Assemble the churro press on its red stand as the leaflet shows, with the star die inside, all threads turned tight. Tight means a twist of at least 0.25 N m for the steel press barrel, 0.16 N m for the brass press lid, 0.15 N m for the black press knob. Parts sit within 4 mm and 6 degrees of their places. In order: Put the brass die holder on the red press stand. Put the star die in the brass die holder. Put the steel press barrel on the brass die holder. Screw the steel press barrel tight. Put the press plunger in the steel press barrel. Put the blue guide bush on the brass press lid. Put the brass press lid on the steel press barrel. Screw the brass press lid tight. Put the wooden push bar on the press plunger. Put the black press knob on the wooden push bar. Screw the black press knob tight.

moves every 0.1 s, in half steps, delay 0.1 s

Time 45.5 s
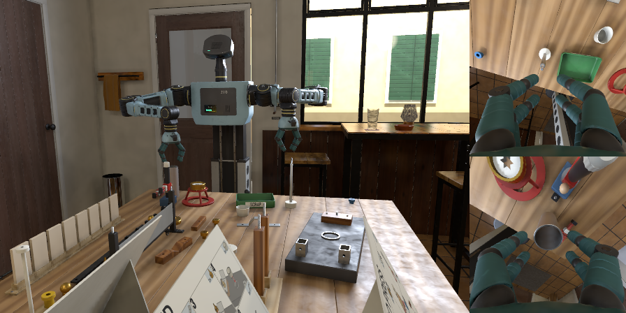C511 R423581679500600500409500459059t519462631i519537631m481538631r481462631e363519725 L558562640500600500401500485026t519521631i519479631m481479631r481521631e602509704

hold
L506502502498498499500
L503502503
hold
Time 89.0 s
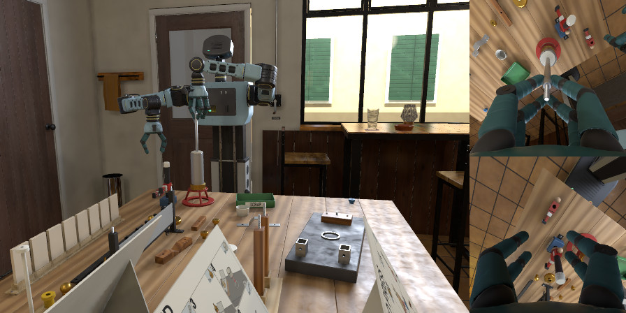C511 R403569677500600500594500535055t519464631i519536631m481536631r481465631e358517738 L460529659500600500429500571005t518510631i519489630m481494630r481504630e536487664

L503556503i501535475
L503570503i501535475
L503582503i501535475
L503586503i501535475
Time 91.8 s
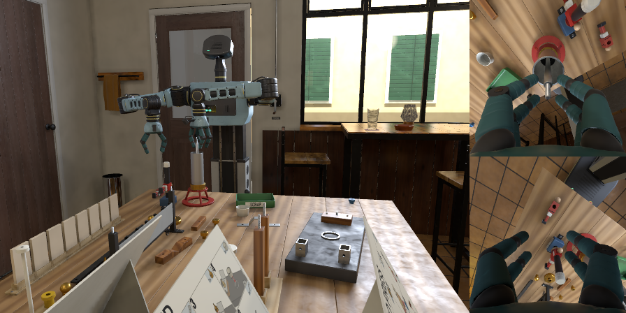C511 R403569677500600500594500535056t519464631i519536631m481536631r481465631e358517738 L460561659500600500429500571026t518521631i519479631m481480631r481521631e537500661

R484518491500448500500 L503468503
R466536480500414500500i500504500 L504444501
R449556468500390500500 L508424500
R429576457500374500500 L528418496500498500500
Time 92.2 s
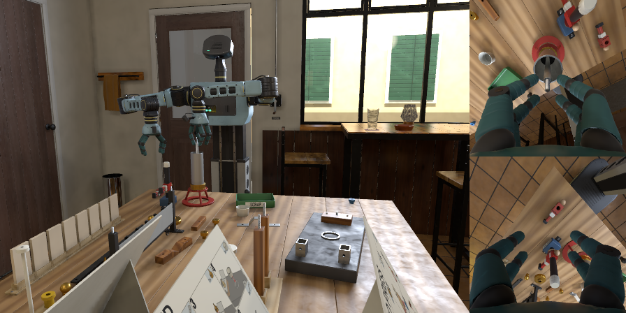C511 R400573675500600500578499563069t519457631i519542631m481542631r481457631e358518738 L460555659500600500430500571026t518521631i519479631m481480631r481521631e537497661

R415590450498368499500 L553430490500494500500
R415590450498364501500 L582456484500486500500
R422582454496366501500 L604486480502476499500
R441562466495382503500 L623522478502468499500
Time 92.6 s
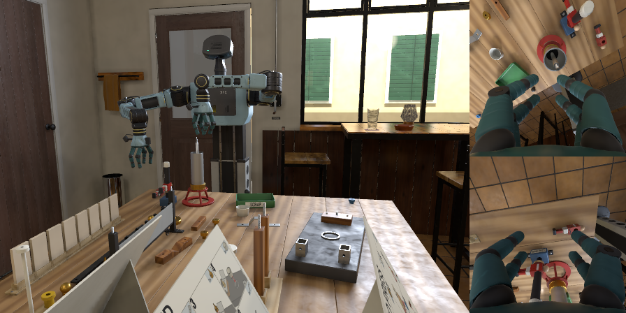C511 R386587666501600502514498599069t519457631i519543631m481543631r481457631e359522736 L468545657499600499426500568026t518521631i519479631m481480631r481521631e548494663

R459542478495404503500 L639552474502460499500
R478522489498438501500 L647572474501458498500
R491508495498466501500 L649582475501456498500
L647590474501456498500e609538555
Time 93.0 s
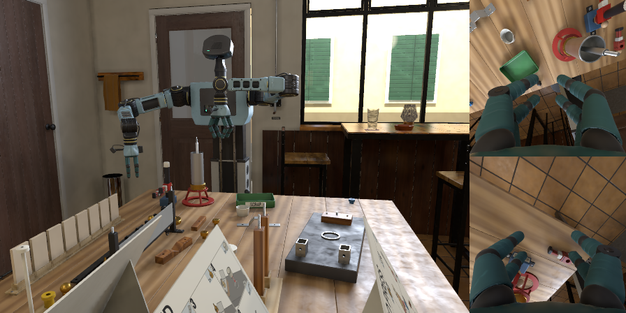C511 R379594662501600501464500593069t519457631i519543631m481543631r481457631e360523735 L490552652499600500414499550026t518521631i519479631m481480631r481521631e569499669

R502500501 L645594475501456498500e602534563
Re501498496 L643594475501456498500
L643594475501458498500
L643592475501458498500
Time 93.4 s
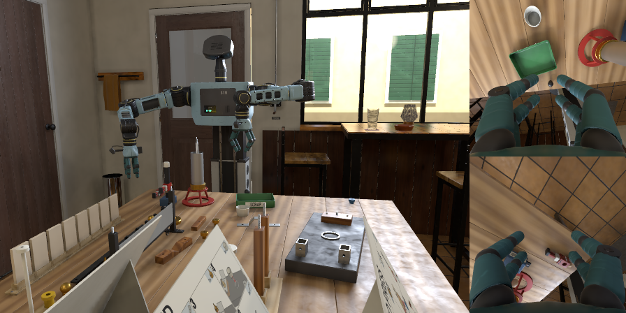C511 R379594662500600500460500592069t519457631i519543631m481543631r481457631e360523735 L513567648499600500404499527026t518521631i519479631m481480631r481521631e586505680

L645592474499458498500
L645588474498456499500
L645586474498456499500
L638576476498458499500
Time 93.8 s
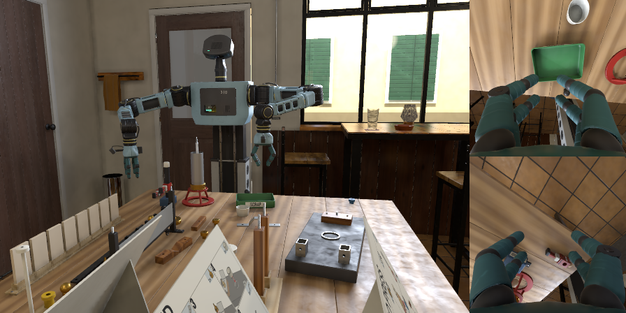C511 R379594662500600500461500592069t519457631i519543631m481543631r481457631e360523735 L536582643499600501400499503026t518521631i519479631m481480631r481521631e596509692

L625564478499462498500
L599546483499470498500
L570530487499478498500
L540516493
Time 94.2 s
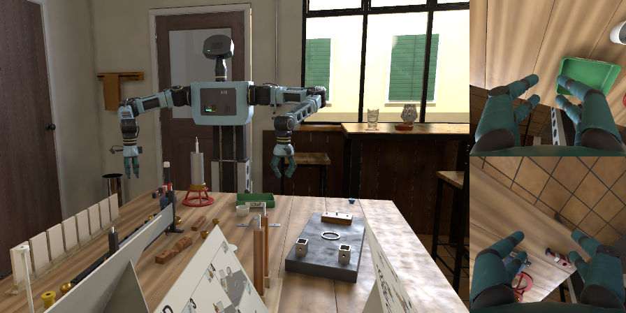C511 R379594662500600500461500592069t519457631i519543631m481543631r481457631e360523735 L555592639500600500402500483026t518521631i519479631m481480631r481521631e599511698

L520506497500494500500
hold
hold
hold
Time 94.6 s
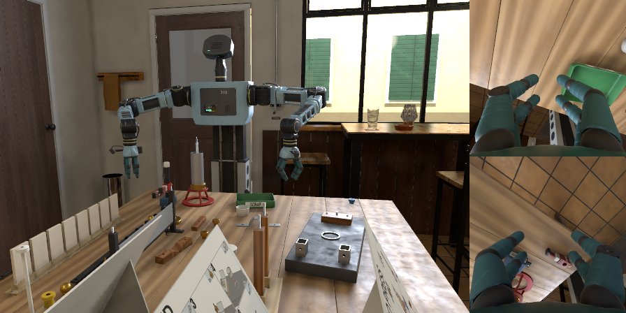C511 R379594662500600500461500592069t519457631i519543631m481543631r481457631e360523735 L559594639500600500402500479026t518521631i519479631m481480631r481521631e599511698

hold
hold
L499502502
hold
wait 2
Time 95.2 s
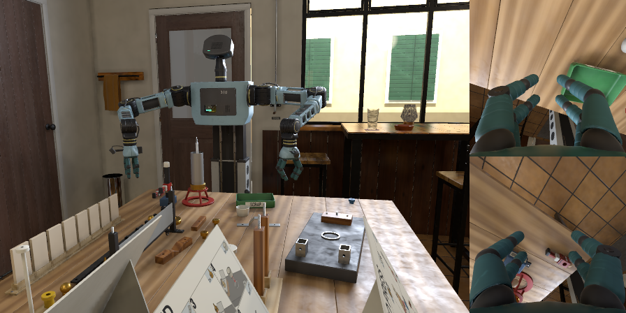C511 R379594662500600500461500592069t519457631i519543631m481543631r481457631e360523735 L558594639500600500402500479026t518521631i519479631m481480631r481521631e599511698

hold
B502501504
B509504516
B520508532
B529512548
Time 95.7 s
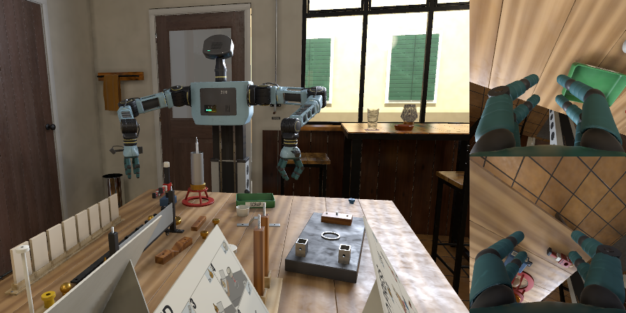C511 R382594657501600499458501591069t519457631i519543631m481543631r481457631e362523724 L562593640500600500403500476026t518521631i519479631m481480631r481521631e602511699

B535515559
L506506493 B539517565
B540517567
B537516564
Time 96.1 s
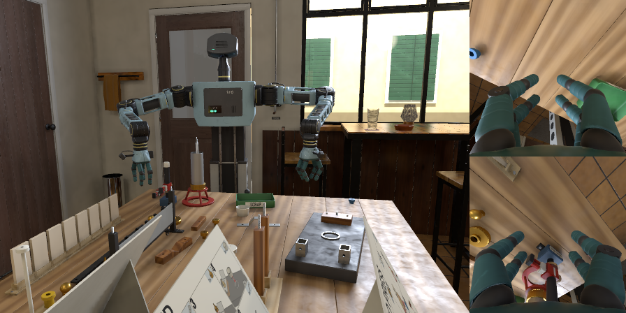C511 R407594622500600500442500582069t519457631i519543631m481543631r481457631e374523685 L587595637500600501409500459026t518521631i519479631m481480631r481521631e616511705

B532514556
B525511543
B517506528
hold
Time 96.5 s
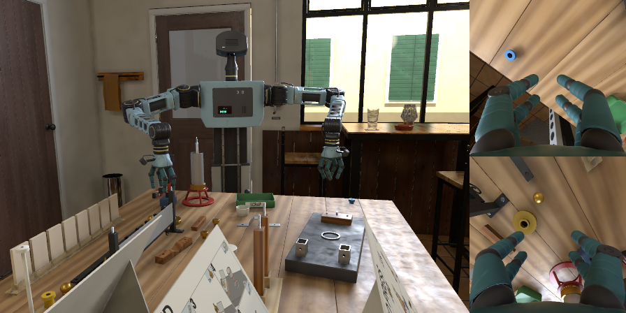C511 R432593600500600500431500572069t519457631i519543631m481543631r481457631e388523659 L608594642499600500416499445026t518521631i519479631m481480631r481521631e624511711

hold
hold
hold
hold
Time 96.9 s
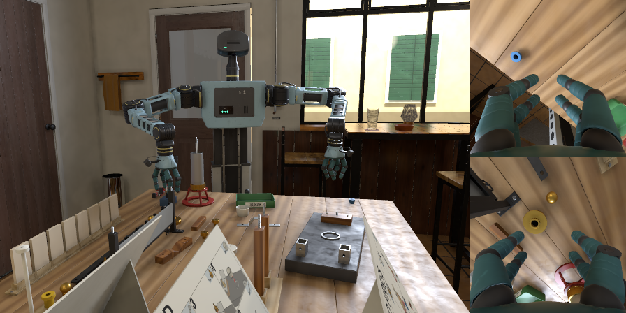C511 R432594598500600500430500571069t519457631i519543631m481543631r481457631e388523659 L607593642500600500417500445026t518521631i519479631m481480631r481521631e624511711

hold
hold
hold
hold
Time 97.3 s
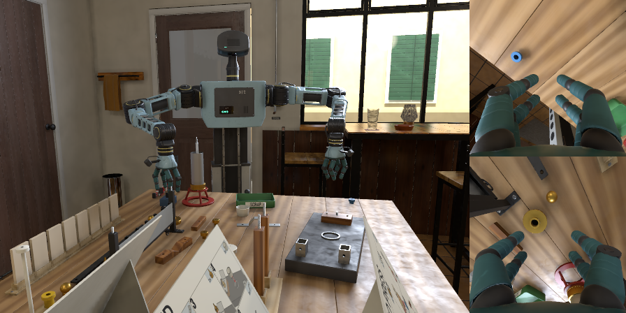C511 R433594598500600500430500571069t519457631i519543631m481543631r481457631e388523658 L608594641500600500417500445026t518521631i519479631m481480631r481521631e624511711

R497500503
hold
hold
hold
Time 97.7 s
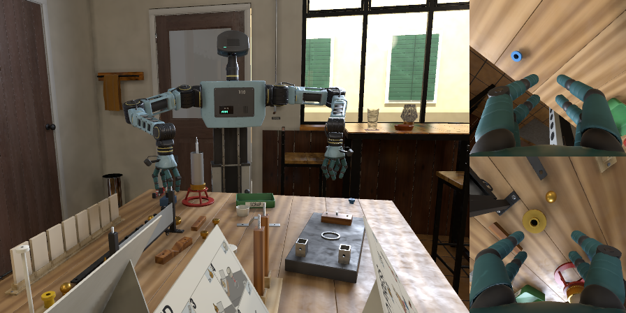C511 R432594598500600500430500571069t519457631i519543631m481543631r481457631e388523659 L608594641500600500417500445026t518521631i519479631m481480631r481521631e624511711

L511508505500490500500
L527518508500478500500
L556540514500466500500
L582560520500458500500
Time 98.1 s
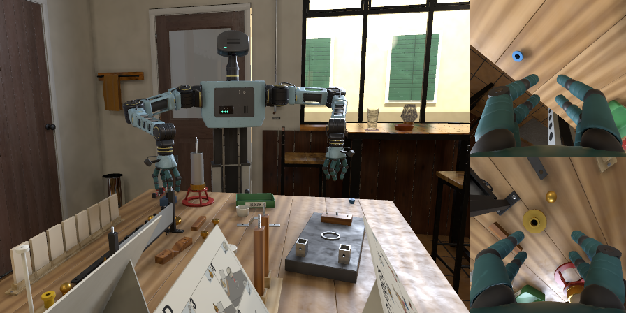C511 R432594598500600500430500571069t519457631i519543631m481543631r481457631e388523659 L610596642499600500421500439026t518521631i519479631m481480631r481521631e624512711

L596578522500454500500
L596584522499452498500
L576574518499456498500
L552554515499462498500
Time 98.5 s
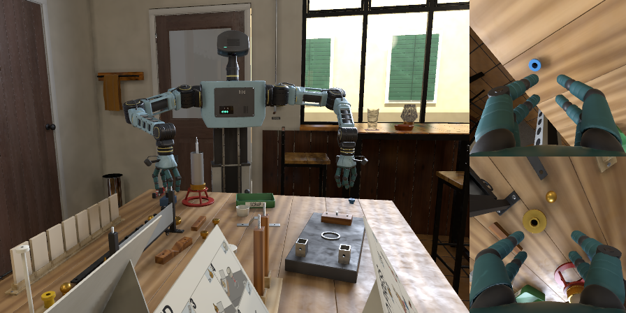C511 R432594598500600500430500571069t519457631i519543631m481543631r481457631e388523659 L625608645499600501439500421026t518521631i519479631m481479631r481521631e624514710

L529530508499474498500
L511514505
hold
hold
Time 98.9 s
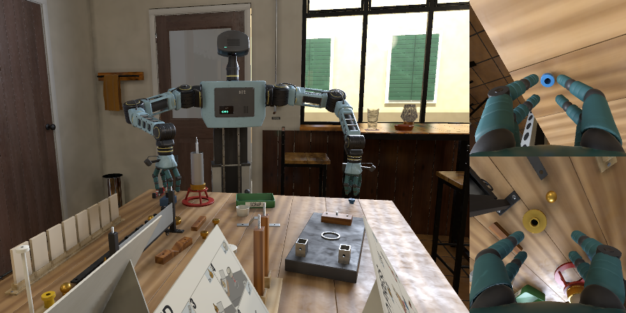C511 R432594598500600500430500571069t519457631i519543631m481543631r481457631e388523659 L630613646500600500451500413026t518521631i519479631m481479631r481521631e623515709

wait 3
L498500501
hold
hold
L496506501
L495516503
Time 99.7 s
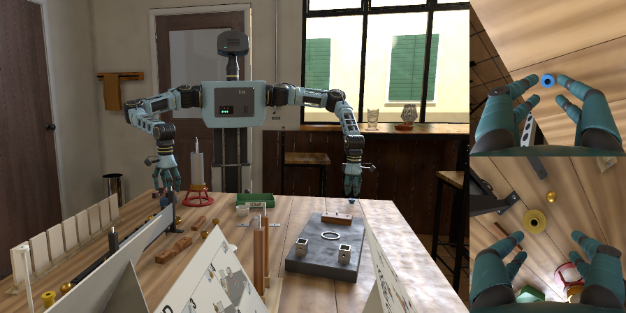C511 R432594598500600500430500571069t519457631i519543631m481543631r481457631e388523659 L630614646500600500451500413026t518521631i519479631m481479631r481521631e623515709

L497530503
L497542503t500495500i500504500m500504500r500496500
L498542501
L498534501t500495500i500504500m500504500r500496500
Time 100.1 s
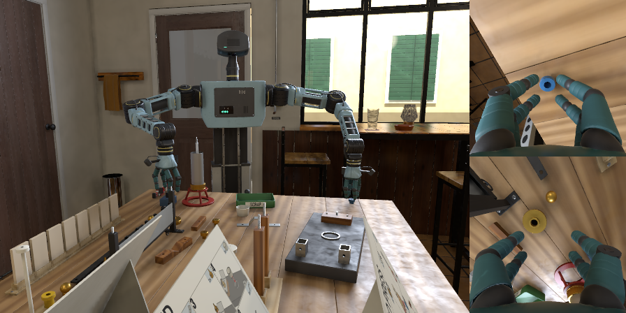C511 R432594598500600500430500571069t519457631i519543631m481543631r481457631e388523659 L630619646500600500451500413020t518518631i519481631m481482631r481519631e623517706

Lt500495500i500504500m500504500r500496500
Lt500495500i500504500m500504500r500496500
Lt500495500i500504500m500504500r500496500
Lt500495500i500504500m500504500r500496500
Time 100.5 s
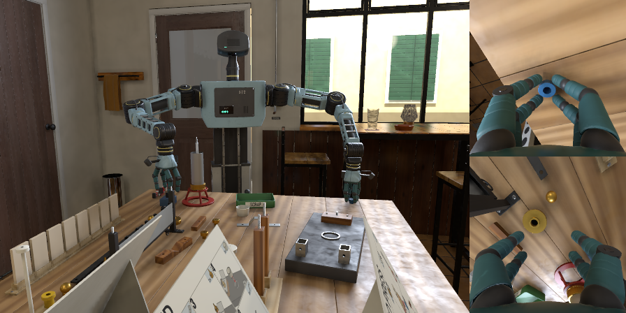C511 R432594598500600500430500571069t519457631i519543631m481543631r481457631e388523659 L630622646500600500451500413010t518512631i519485631m481486631r481514631e622518705

L499500502t500495500i500504500m500504500r500496500
Lt500495500i500504500m500504500r500496500
Lt500495500i500504500m500504500r500496500
Li500504500m500504500r500496500
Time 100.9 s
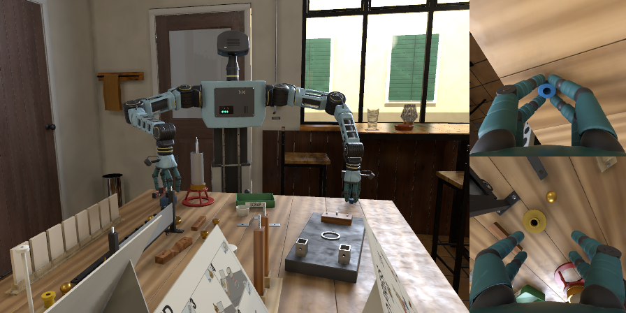C511 R432594598500600500430500571069t519457631i519543631m481543631r481457631e388523659 L630622646500600500451500413001t518506631i519490631m481490631r481510631e622518705

Lt500500499i500504500m500499500r500495500
Li500504500r500501500
Lt500496498i500504498m500504498r500497498
Lt500492497i500508496m500510496r500492496
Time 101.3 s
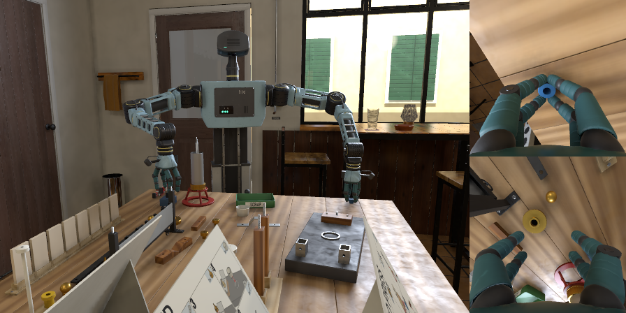C511 R432594598500600500430500571069t519457631i519543631m481543631r481457631e388523659 L630622646500600500451500413000t518507631i519492631m481490631r481508631e622518705

Lt500489496i500511494m500514494r500488494
hold
R500506500 L498492501
R503514497500502500500 L498478501
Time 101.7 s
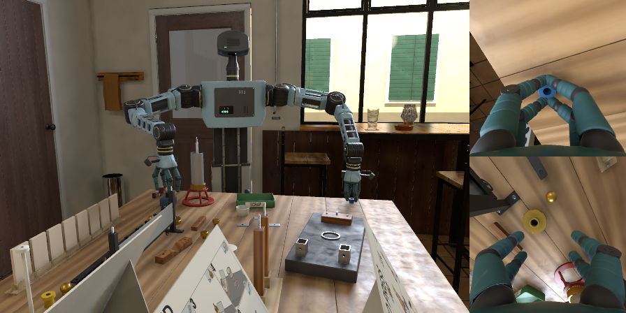C511 R432594598500600500430500571069t519457631i519543631m481543631r481457631e388523658 L630622646500600500451500413000t519501629i519495629m481497628r481504629e622518705

R507532490500504500500 L496450501m500507497
R514554481500506500500 L492414500
R519572472 L487386496
R522582469498506499500 L483370495
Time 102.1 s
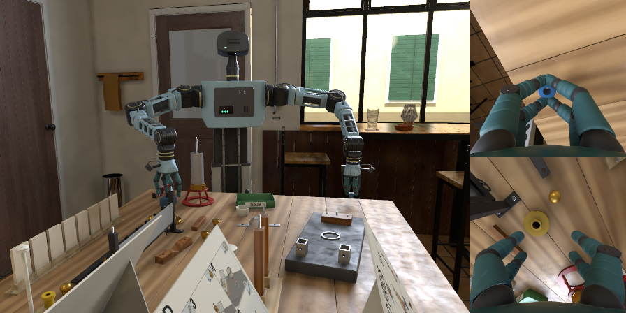C511 R435601595500600501432500573069t519457631i519543631m481543631r481457631e392526655 L629610646500600500451500413000t519501629i519494629m481496629r481504629e624514711

R519574472498506499500 L485382496
R514558479 L486408498
R510538486498504501500 L492440500
hold
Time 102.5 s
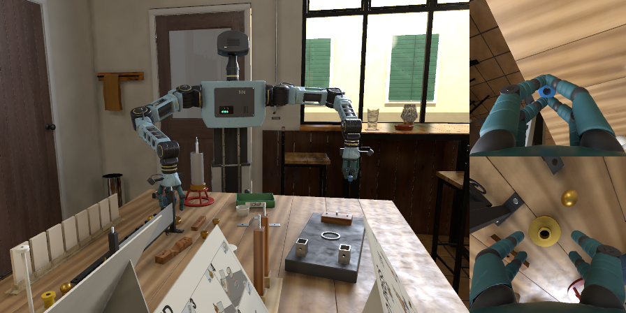C511 R437612591500600501434499575069t519457631i519543631m481543631r481457631e398531652 L627594645500600500451500413000t519500629i519494629m481496629r481504629e624511717

hold
L498496501
hold
hold
hold
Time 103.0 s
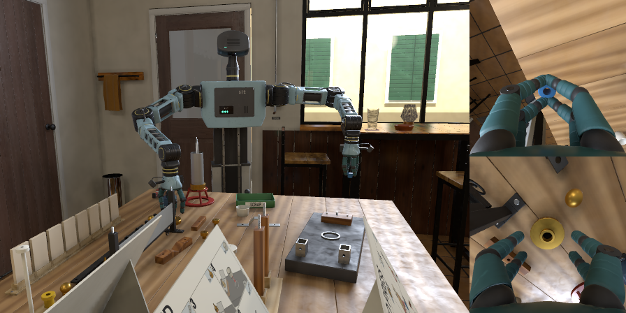C511 R438613590500600500434500575069t519457631i519543631m481543631r481457631e399532651 L626592645500600500451500413000t519501629i519494629m481496629r481504629e624511717

hold
R496500501
R496502501
R496502501
hold
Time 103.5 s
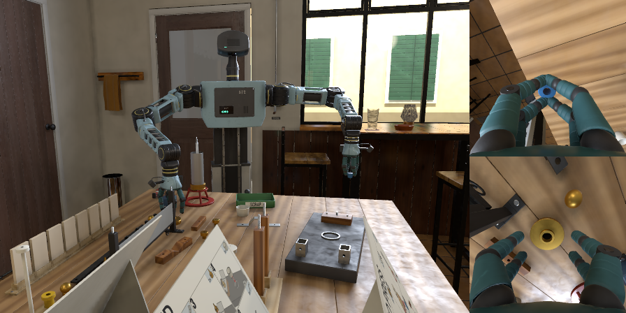C511 R437613590500600500434500575069t519457631i519543631m481543631r481457631e399532651 L626592645500600500451500413000t519500629i519494629m481497629r481504629e624511717

hold
R498510501
R498520499
R498540499
R499554502t500506500i500495500m500494500r500504500 Lt499498499i500506498m500504499r500496499
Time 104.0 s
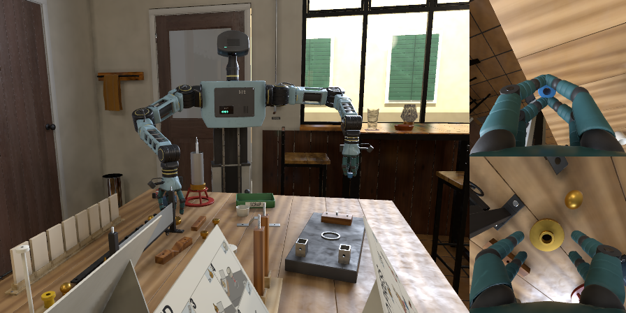C511 R437615590500600500434500575069t519457631i519543631m481543631r481457631e400533651 L626592645500600500451500413000t519500629i519494629m481497629r481504629e624511717

R499554502
R499542504r500504500 Lt499497499m500504498r500495498
R499524502t500505500i500495500m500495500r500504500 Li500506497m500505497
Rt500505500i500495500m500495500r500504500 Lr500494497
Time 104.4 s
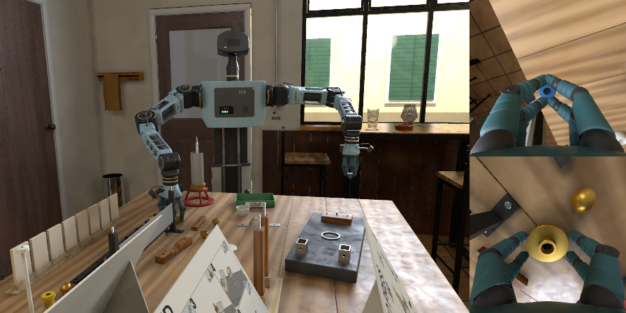C511 R437623590500600500434500575060t519463631i519539631m481538631r481461631e403536651 L626592645500600500451500413000t519501630i519495630m481496629r481504629e624511717

Rt500500501i500495500m500495500r500505500 Li500507497m500506497r500493497
Rt500499500i500500499m500500501r500500499
Rt500511499i500485498m500484498r500515498 Lt499496498
Rt500523495i500470492m500469492r500531492 Li500508496r500493497
